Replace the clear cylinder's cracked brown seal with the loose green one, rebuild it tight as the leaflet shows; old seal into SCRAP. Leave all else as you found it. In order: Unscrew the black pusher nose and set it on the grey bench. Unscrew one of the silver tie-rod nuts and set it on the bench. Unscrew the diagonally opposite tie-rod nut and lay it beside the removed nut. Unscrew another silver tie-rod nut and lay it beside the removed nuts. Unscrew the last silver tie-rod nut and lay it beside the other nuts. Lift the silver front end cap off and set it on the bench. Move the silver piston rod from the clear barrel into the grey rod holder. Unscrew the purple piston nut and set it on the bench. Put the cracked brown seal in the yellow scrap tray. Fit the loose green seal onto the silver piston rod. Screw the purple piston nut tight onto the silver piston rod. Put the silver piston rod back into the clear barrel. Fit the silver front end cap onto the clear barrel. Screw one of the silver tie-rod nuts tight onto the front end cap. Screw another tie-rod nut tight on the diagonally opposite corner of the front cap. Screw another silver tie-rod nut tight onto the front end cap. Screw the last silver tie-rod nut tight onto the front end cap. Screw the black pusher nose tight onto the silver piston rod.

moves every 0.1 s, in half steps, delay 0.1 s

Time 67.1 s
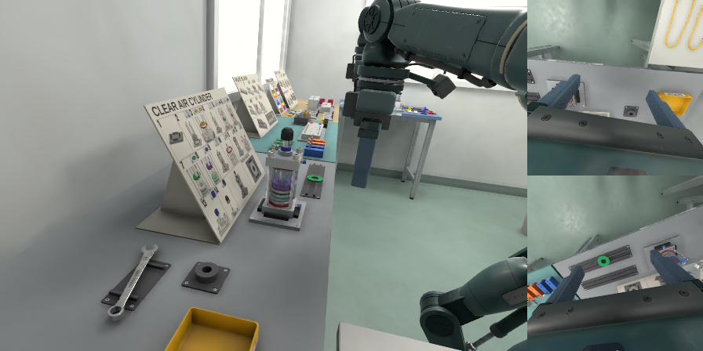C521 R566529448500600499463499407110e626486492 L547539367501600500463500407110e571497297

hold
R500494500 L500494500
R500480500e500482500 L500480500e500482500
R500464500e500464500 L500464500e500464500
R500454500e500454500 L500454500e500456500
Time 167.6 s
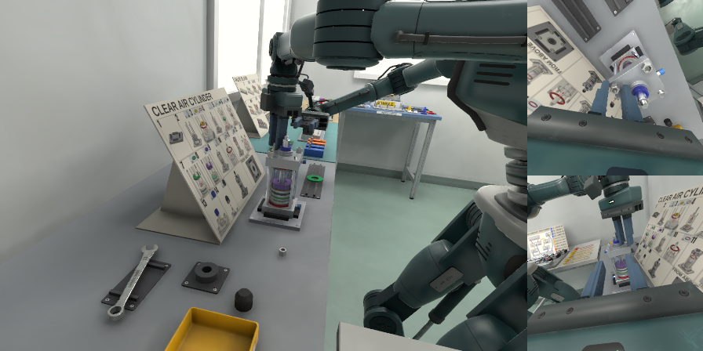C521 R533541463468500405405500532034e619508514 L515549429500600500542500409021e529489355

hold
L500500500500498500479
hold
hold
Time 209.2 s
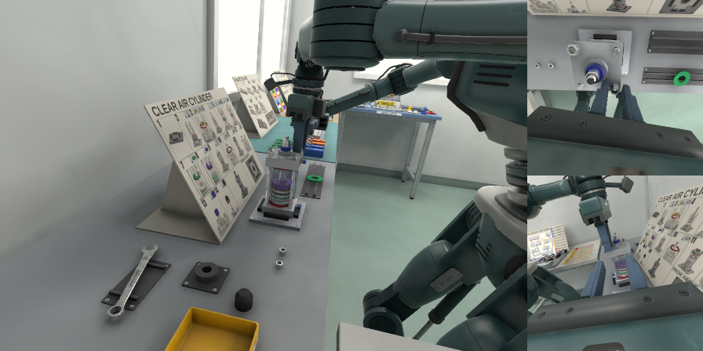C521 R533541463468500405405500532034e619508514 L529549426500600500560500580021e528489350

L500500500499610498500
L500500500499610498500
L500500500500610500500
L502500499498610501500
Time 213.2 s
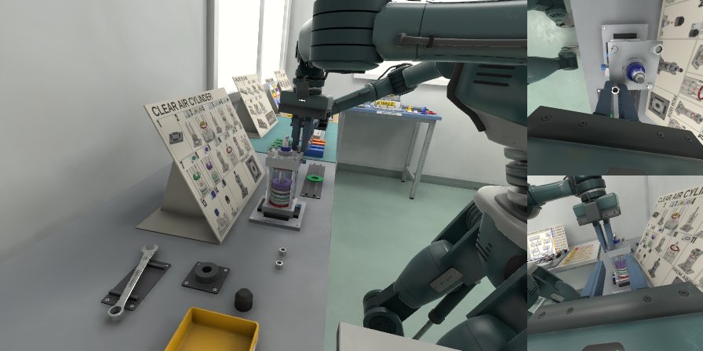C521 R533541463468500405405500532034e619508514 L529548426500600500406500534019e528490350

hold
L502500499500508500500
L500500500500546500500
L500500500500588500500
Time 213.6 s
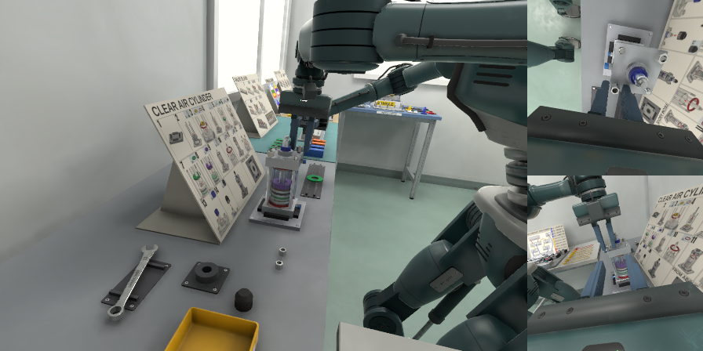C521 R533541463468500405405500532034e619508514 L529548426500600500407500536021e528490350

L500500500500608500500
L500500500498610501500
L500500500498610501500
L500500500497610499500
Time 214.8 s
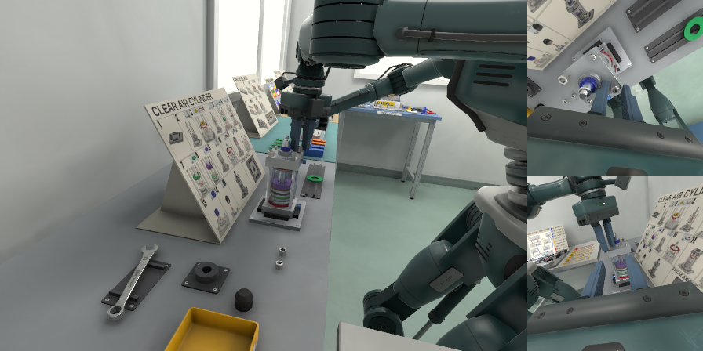C521 R533541463468500405405500532034e619508514 L529548426500600500596500529021e528488350

L500500500500610500500
L500500500498610501500
L500500500498610501500
L500500500497608499500
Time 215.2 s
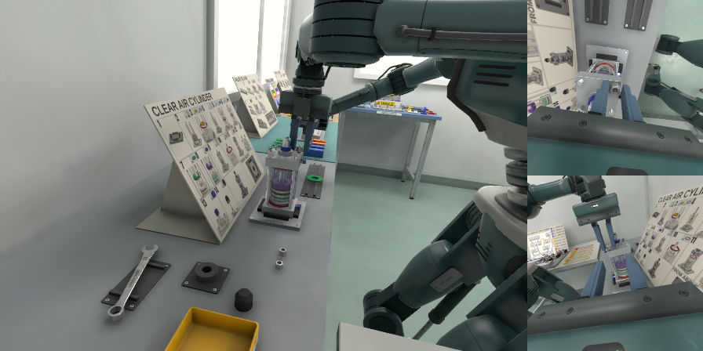C521 R533541463468500405405500532034e619508514 L529548426500600500585500448021e528488350

L500500500497608499500
L500500500499602498479
L500500500500564500500
L500500500500522500500
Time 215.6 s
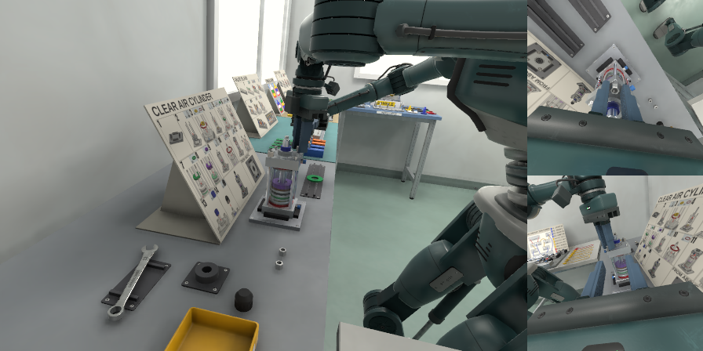C521 R533541463468500405405500532034e619508514 L529549426500600500526500403014e528488350

hold
L500500500500492500500
L500500500500452500500
L500500500502412499500
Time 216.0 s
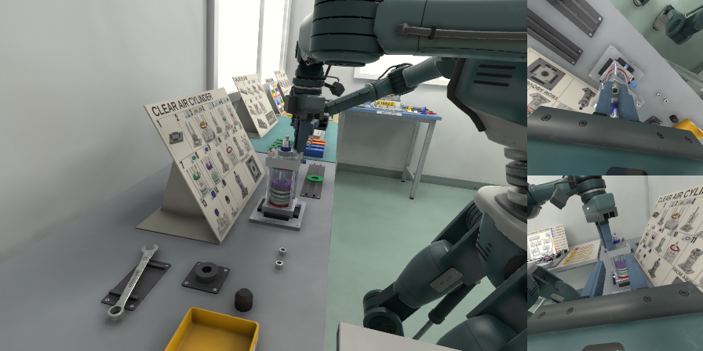C521 R533541463468500405405500532034e619508514 L529549426500600500529500404012e528488350

L500500500503394501500
L500500500503392501500
L500500500503390501500
L500500500503390501500
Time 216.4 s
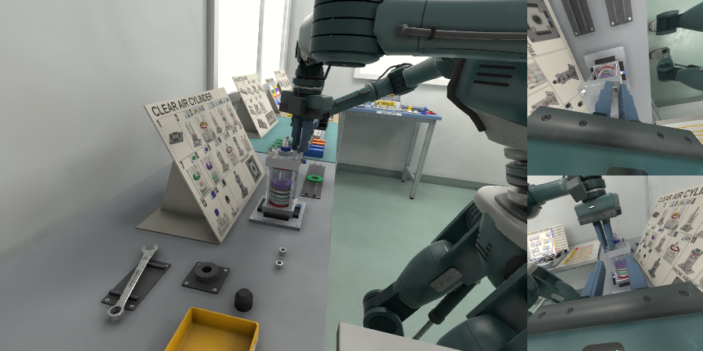C521 R533541463468500405405500532034e619508514 L529548426500600500589500454012e528488350

L500500500503390501500
L500500500503390501500
L500500500502392499500
L500500500502390499500
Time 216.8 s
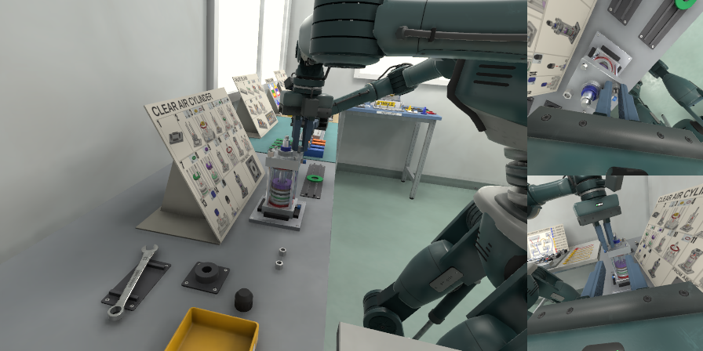C521 R533541463468500405405500532034e619508514 L529548426500600500594500535012e528488350

L500500500501390502500
L500500500501392502500
L500500500503392501500
L498500501503390501500
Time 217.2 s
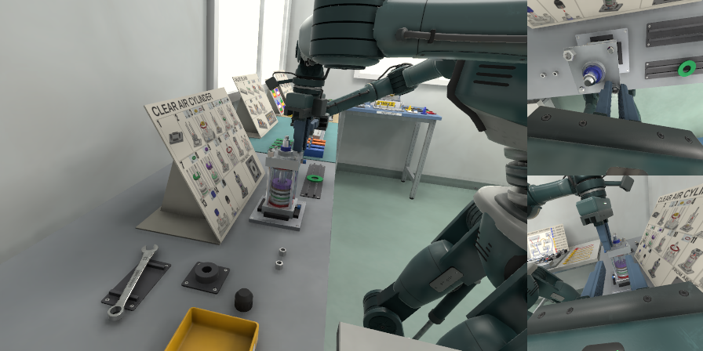C521 R533541463468500405405500532034e619508514 L529548426500600500537500593012e528489350

L498500501500390500500
L500500500502390499500
L500500500503390501500
L500500500503390501500
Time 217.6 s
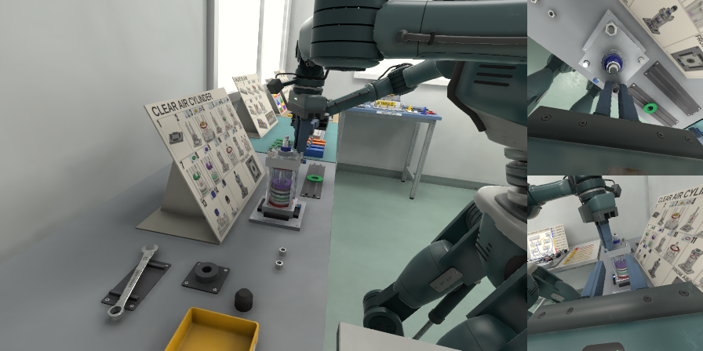C521 R533541463468500405405500532034e619508514 L529548426500600500455500589012e528489350

L500500500502390499500
L500500500502398499500
L500500500500438500500
L500500500500478500500
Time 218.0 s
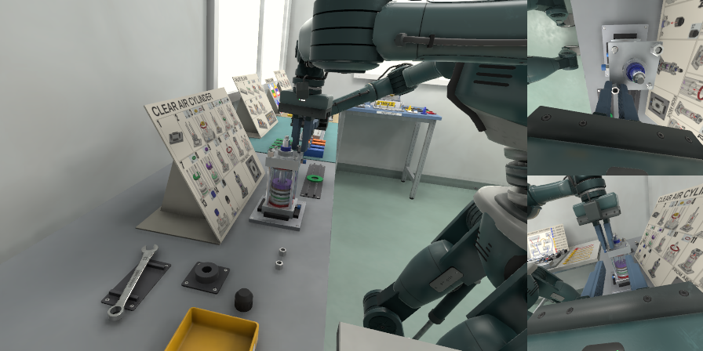C521 R533541463468500405405500532034e619508514 L529548426500600500406500533012e528490350

hold
hold
L500500500500500500510
L500500500500500500509
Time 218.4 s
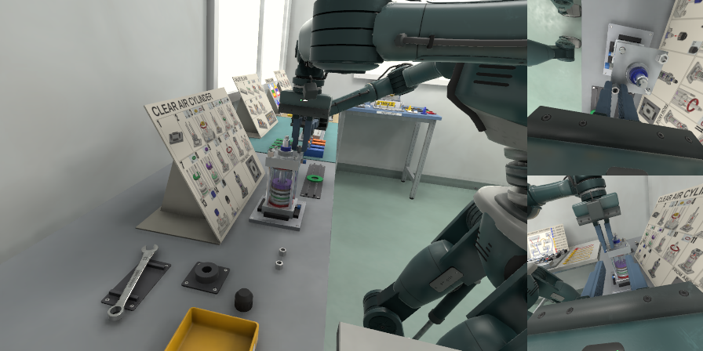C521 R533541463468500405405500532034e619508514 L529548426500600500404500529014e528490350

hold
hold
L500500500500508500500
L500500500500548500500
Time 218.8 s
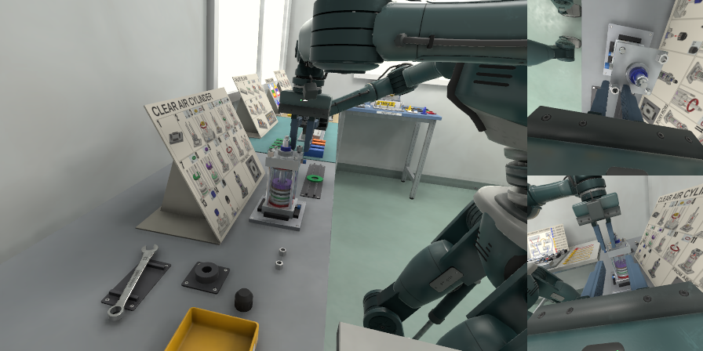C521 R533541463468500405405500532034e619508514 L529548426500600500405500530021e528490350

L500500500500588500500
L500500500498606501500
L500500500498610501500
L500500500500610500500
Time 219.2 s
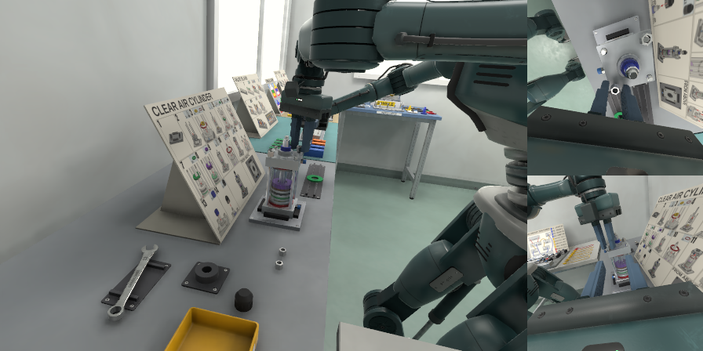C521 R533541463468500405405500532034e619508514 L529548426500600500443500582021e528489350

L500500500500610500500
L500498500498608501500
L500498500498610501500
L500500500497610499500
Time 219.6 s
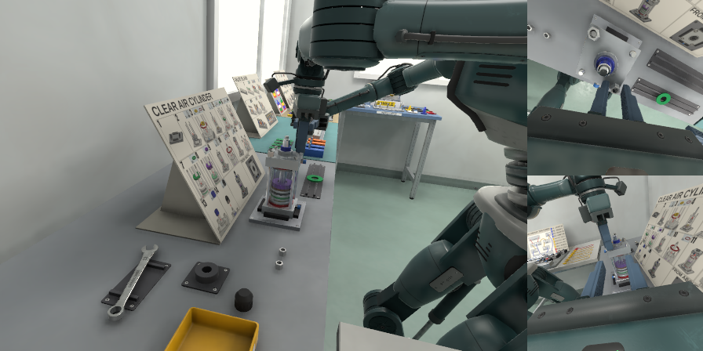C521 R533541463468500405405500532034e619508514 L529548426500600500523500597021e528488350

L499502498497608499500
L500500500498610501500
L500500500500610500500
L500500500499610498500
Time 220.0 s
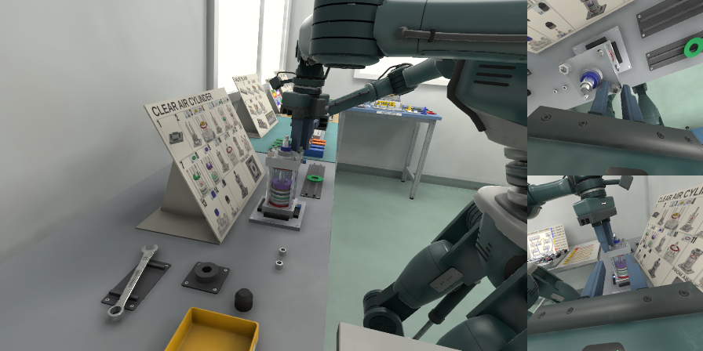C521 R533541463468500405405500532034e619508514 L529548426499600500588500548021e528488350

L500500500497608499500
L500500500498610501500
L500500500500610500500
L500500500500610500500
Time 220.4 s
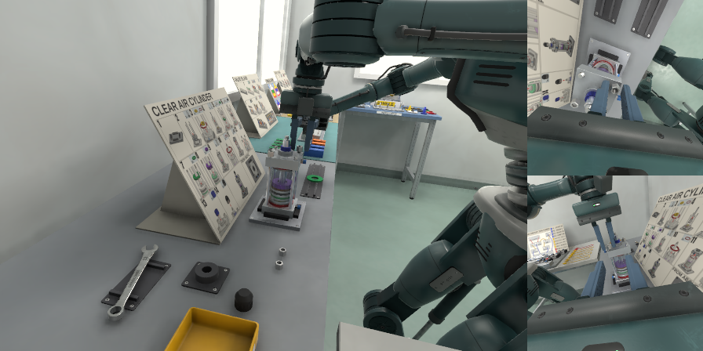C521 R533541463468500405405500532034e619508514 L529548426500600500591500457021e528488350

L500500500498610501500
L500500500498608501500
L500500500497602499479
L500500500497564499500
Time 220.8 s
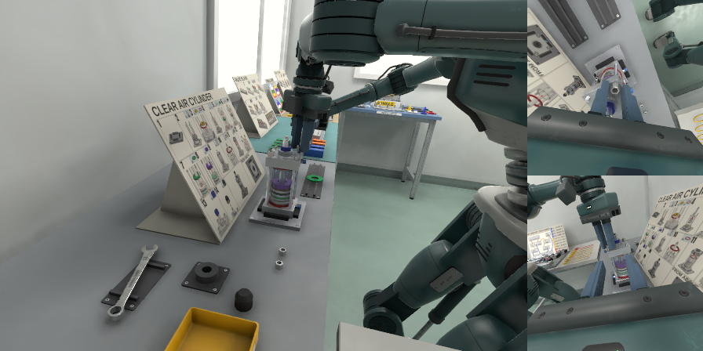C521 R533541463468500405405500532034e619508514 L529548426500600500540500408021e528487350

L500500500500522500500
L500500500
L500500500500492500500
L500500500500452500500
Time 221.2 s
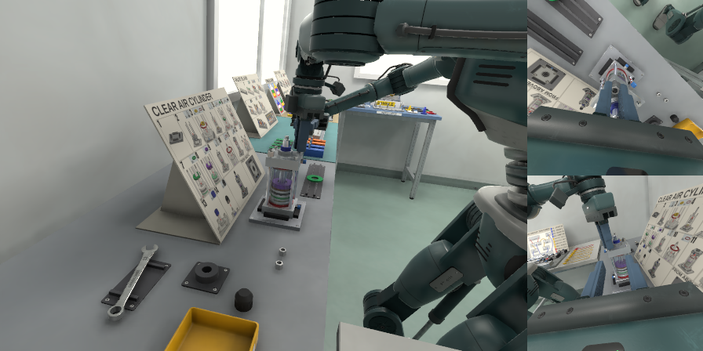C521 R533541463468500405405500532034e619508514 L529548426500600500522500403012e528487350

L500500500502412499500
L500500500503396501500
L500500500503390501500
L500500500503390501500
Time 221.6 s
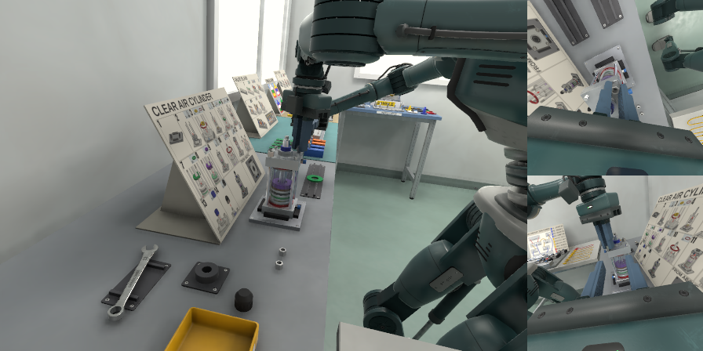C521 R533541463468500405405500532034e619508514 L529548426500600500584500445012e528488350

L500500500503392501500
L500500500503390501500
L500500500502390499500
L500500500502390499500
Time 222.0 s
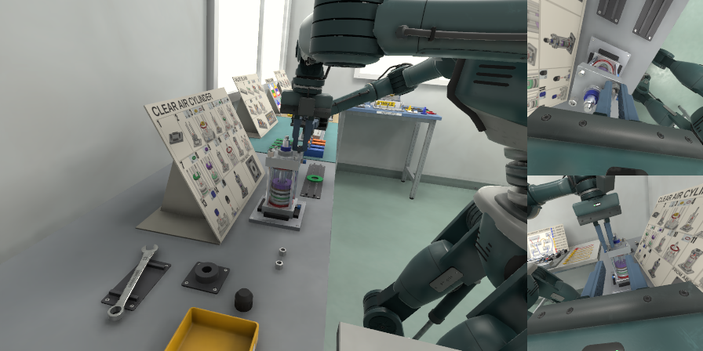C521 R533541463468500405405500532034e619508514 L529548426500600500599500515012e528488350

L500500500501392502500
L500500500501390502500
L500500500503390501500
L500500500503392501500
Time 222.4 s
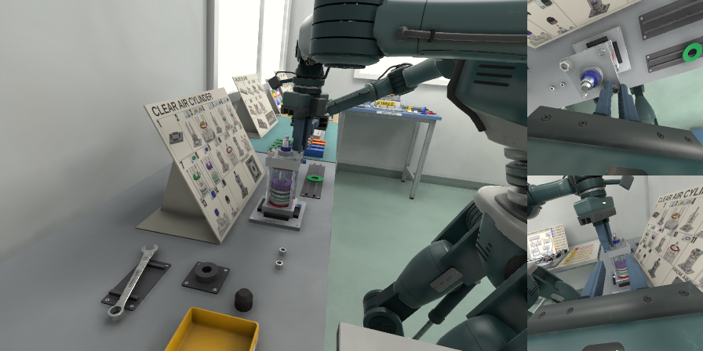C521 R533541463468500405405500532034e619508514 L529548426500600500555500584012e528488350

L500500500502390499500
L500500500502390499500
L500500500503390501500
L500500500503390501500
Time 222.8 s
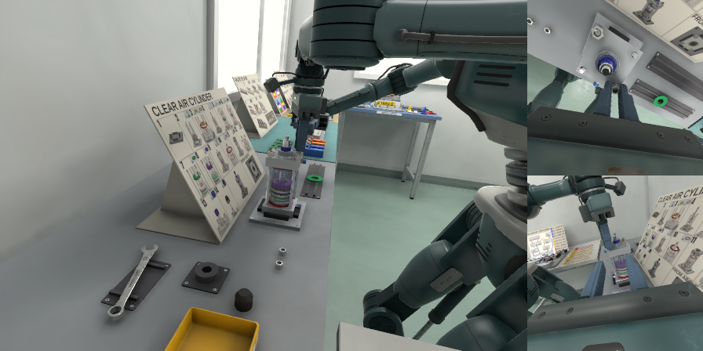C521 R533541463468500405405500532034e619508514 L529548426500600500475500597012e528489350

L500500500502390499500
L500500500502390499500
L500500500502398499510
L500500500500438500509
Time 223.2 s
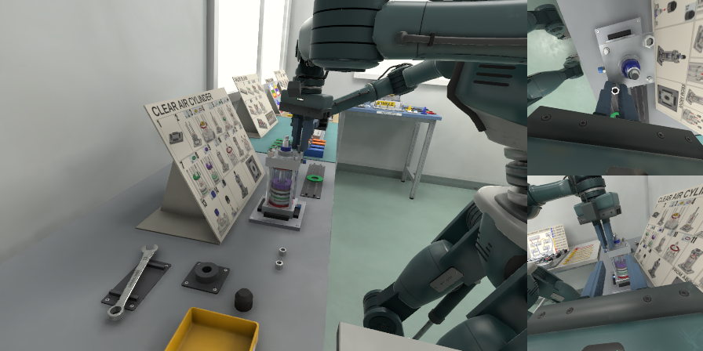C521 R533541463468500405405500532034e619508514 L529548426500600500412500547012e528489350

L500500500500478500500
hold
L500500500500508500500
L500500500500548500500
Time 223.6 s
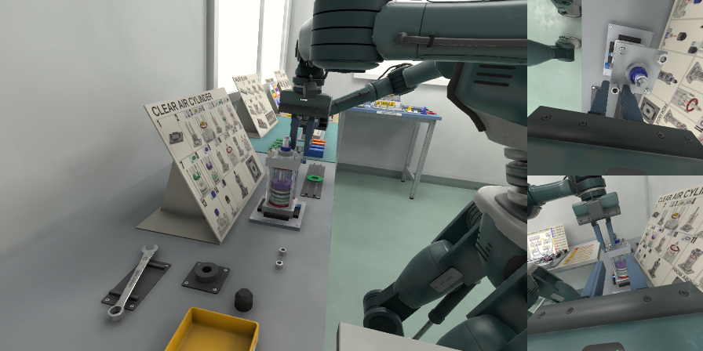C521 R533541463468500405405500532034e619508514 L529548426500600500405500530021e528490350

L500500500500588500500
L500500500500606500500
L500500500498610501500
L500500500498610501500
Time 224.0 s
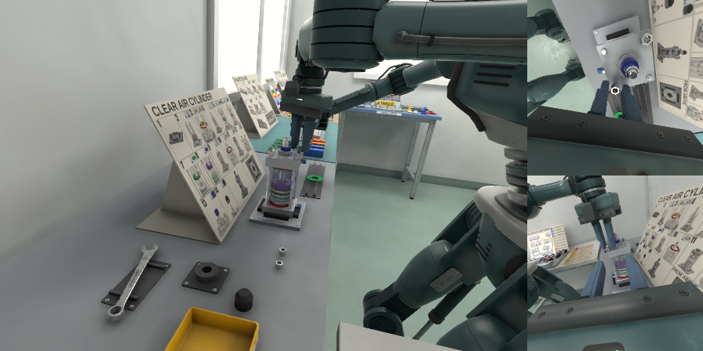C521 R533541463468500405405500532034e619508514 L529548426500600500443500582021e528489350

L500500500498610501500
L500500500498610501500
L500500500499610498500
L500500500499610498500
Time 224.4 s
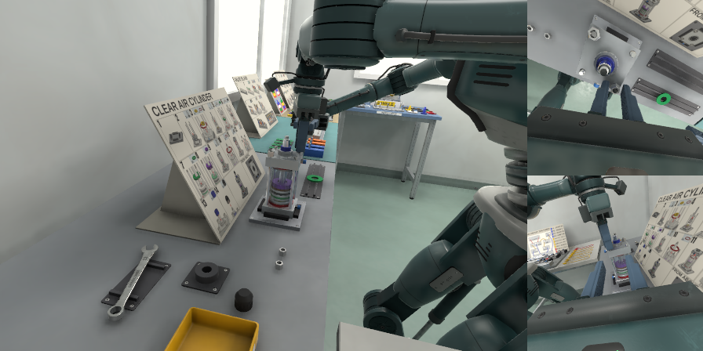C521 R533541463468500405405500532034e619508514 L529548426500600500523500597021e528488350

L500500500498608501500
L500500500498610501500
L500500500498610501500
L500500500498610501500
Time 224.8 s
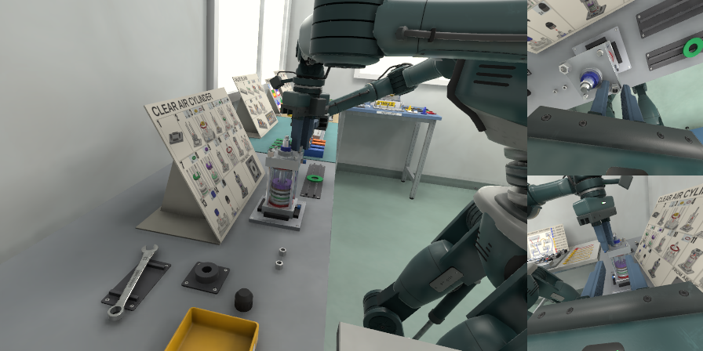C521 R533541463468500405405500532034e619508514 L529548426499600500592500539021e528488350

L500500500497610499500
L500500500499608498500
L500500500499608498500
L500500500498610501500
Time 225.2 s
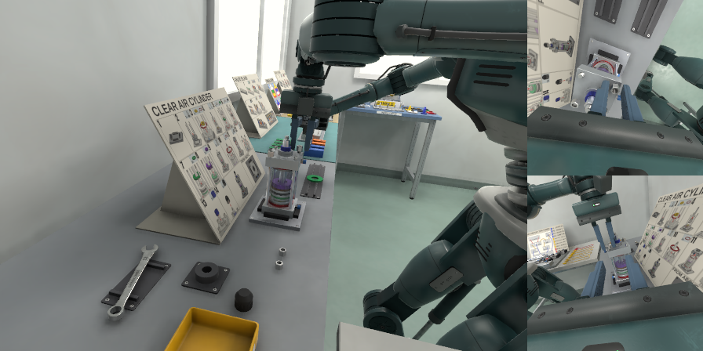C521 R533541463468500405405500532034e619508514 L529548426500600500594500467021e528488350

L500500500498610501500
L500500500497610499500
L500500500497602499500
L500500500500562500500
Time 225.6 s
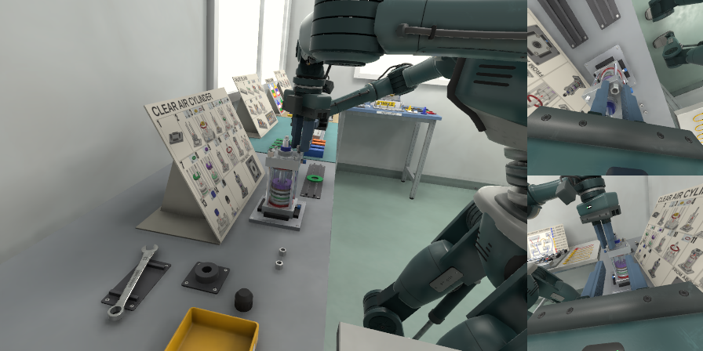C521 R533541463468500405405500532034e619508514 L529548426500600500539500408021e528487350

L500500500500522500500
hold
hold
L500500500500500500479
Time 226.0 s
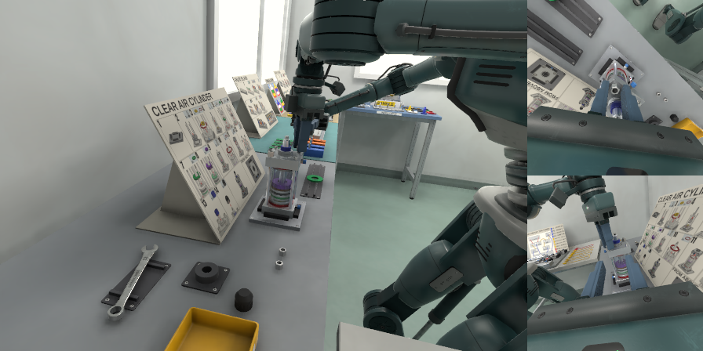C521 R533541463468500405405500532034e619508514 L529548426500600500522500402021e528487350

hold
hold
hold
L500500500500492500500
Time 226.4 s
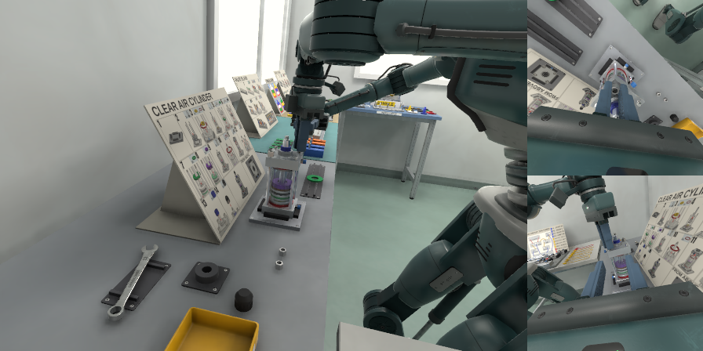C521 R533541463468500405405500532034e619508514 L529548426500600500521500402012e528487350

L500500500502450499500
L500500500503408501500
L500500500503390501500
L500500500502386499500
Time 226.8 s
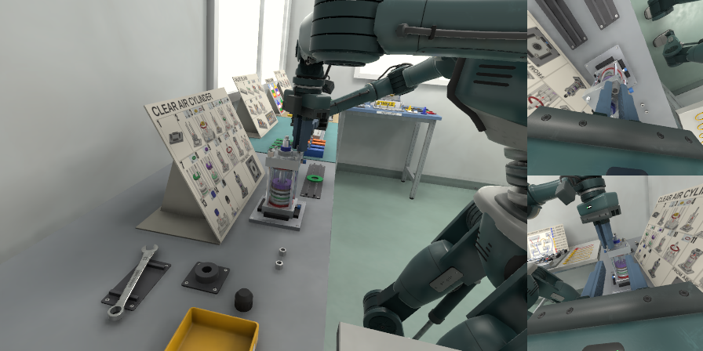C521 R533541463468500405405500532034e619508514 L529548426500600500572500430012e528487350

L500500500502386499500
L500500500503386501500
L500500500503386501500
L500500500503386501500
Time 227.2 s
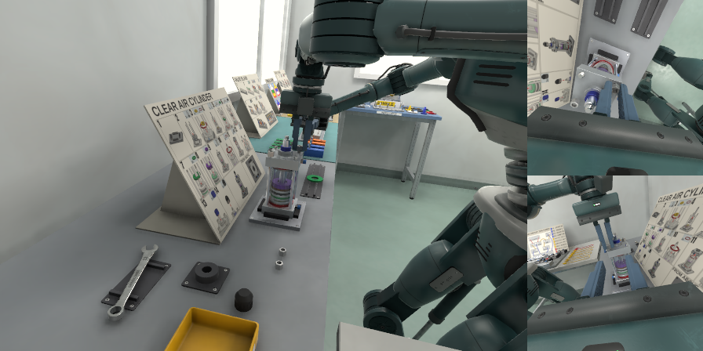C521 R533541463468500405405500532034e619508514 L529548426500600500599500510012e528488350

L500500500503386501500
L500500500503386501500
L500500500500386500500
L500500500500388500500
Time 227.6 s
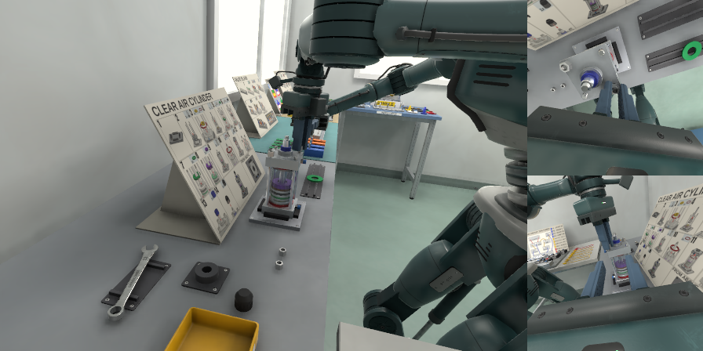C521 R533541463468500405405500532034e619508514 L529548426500600500547500588012e528488350

L500500500503386501500
L500500500503386501500
L500500500502386499500
L500500500502388499500
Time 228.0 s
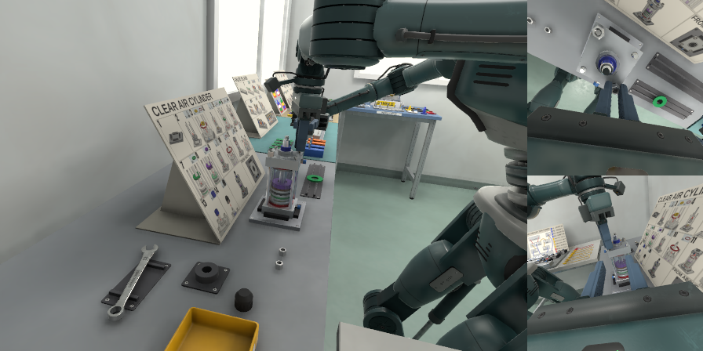C521 R533541463468500405405500532034e619508514 L529548426500600500474500597012e528489350

L500500500502386499500
L500498500502394499500
L500496500500434500500
L500496500500476500500
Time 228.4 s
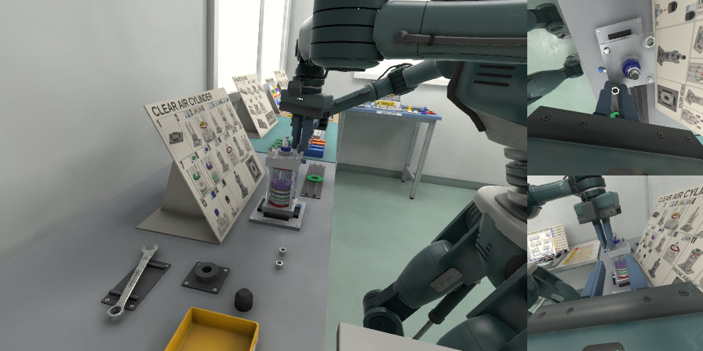C521 R533541463468500405405500532034e619508514 L529548426500600500417500556012e528489350

hold
hold
L500492500500502500500
L500480500500506500500
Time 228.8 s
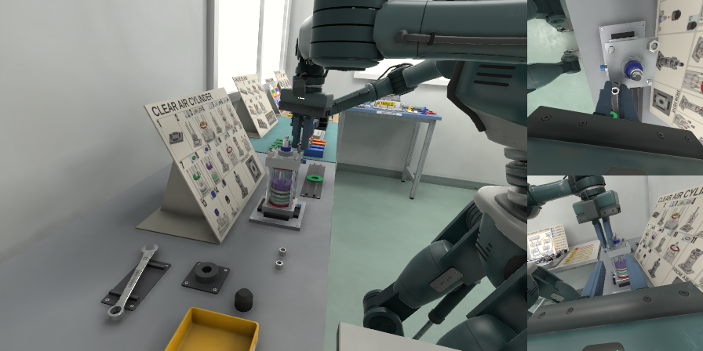C521 R533541463468500405405500532034e619508514 L529547426500600500416500555012e528489350

L499460498500526500500
L501444488498548501500
L500452454498568501500
L501472418500582500500
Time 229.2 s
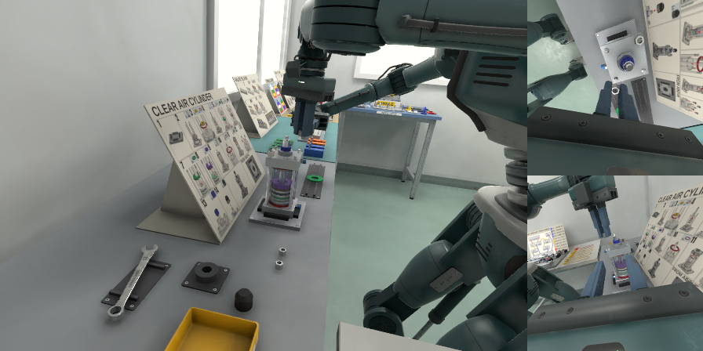C521 R533541463468500405405500532034e619508514 L529536419499600500446500584012e526483346

L499488398499586498500
L500500391497586499500
L503516392497588499500
L504530398497592499500
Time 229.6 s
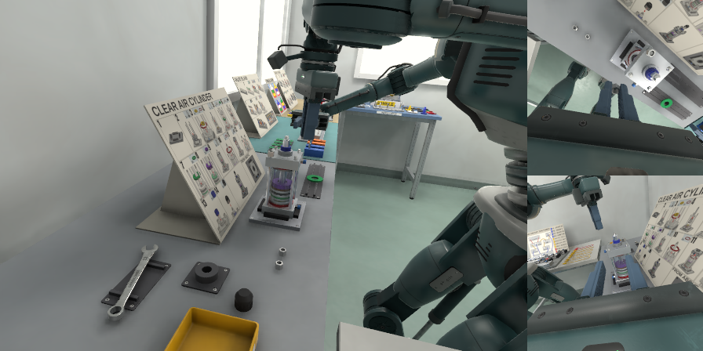C521 R533541463468500405405500532034e619508514 L529536398500600501502499600012e525484322

L503550412497594499500
L504568427497594499500
L505586445497594499500
L505600459498592501500
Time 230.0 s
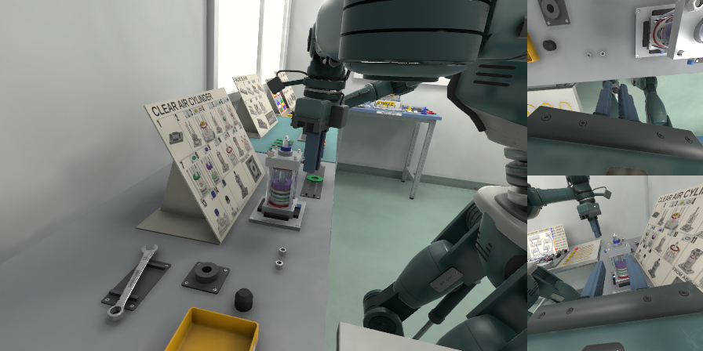C521 R533541463468500405405500532034e619508514 L530551382500600500567500574012e528491306

L504608470500590500500
L506608477500586500500
L503604480498580501500
L502596487500572500500
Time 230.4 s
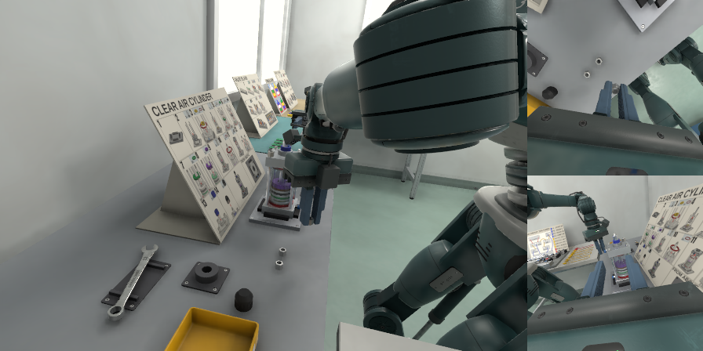C521 R533541463468500405405500532034e619508514 L531577376500600500599500511012e530501303

L502576495500550500500
L501550497500524500500
L499528498
L500516500500502500500
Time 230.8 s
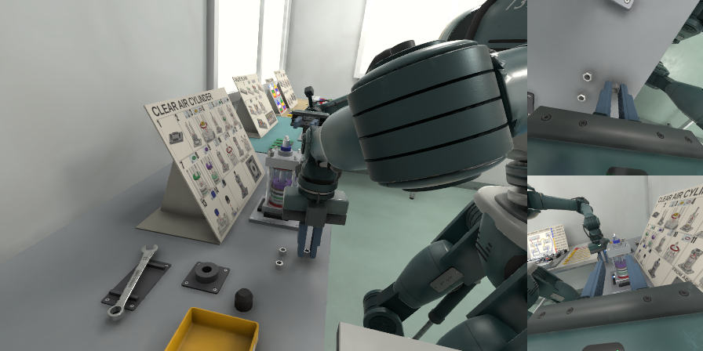C521 R533541463468500405405500532034e619508514 L531587375500600500600500494012e531506304

hold
L500502500
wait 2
L500502500500500500510
L500502500500500500509
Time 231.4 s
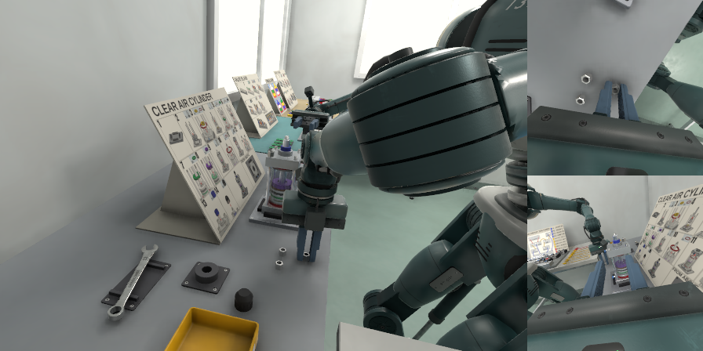C521 R533541463468500405405500532034e619508514 L531588375500600500600500494014e531507304

L500500500
hold
L500486500500504500500
L500462500500514500500e494472497
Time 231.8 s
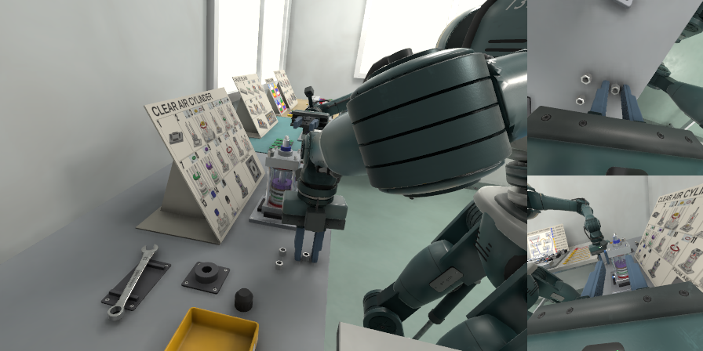C521 R533541463468500405405500532034e619508514 L531588375500600500600500493021e531506304

L500432504500532500500
L498406508500552500500
L497392515500570500500
L495390525498586501500
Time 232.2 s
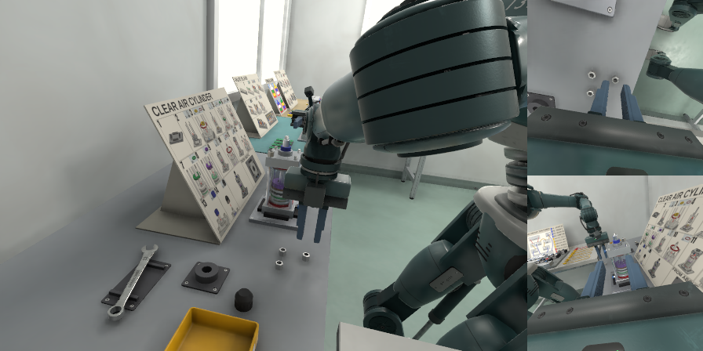C521 R533541463468500405405500532034e619508514 L531571376500600501593500463021e529495303

L491396534498594501500
L486406542497598499500
L479422550497598499500
L470442562499598498500
